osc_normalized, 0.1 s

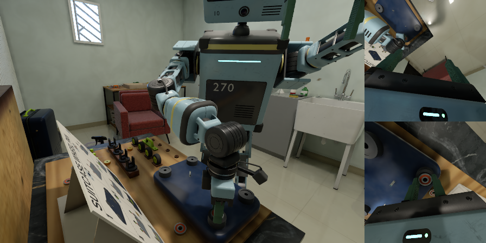R 566 -48 80, -1 0 -100, 100 8 -1, 33. L 485 117 513, 0 0 -100, 0 100 0, 110. Base. Camera 929 -75 439, -93 -19 -31, -21 98 3

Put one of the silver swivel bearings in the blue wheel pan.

[0.000, 0.000, 0.000, 0.000, 0.000, 0.000, 0.17, 0.000, 0.000, 0.000, 0.000, 0.000, 0.000, -1.00, 0.000, 0.000, 0.000]
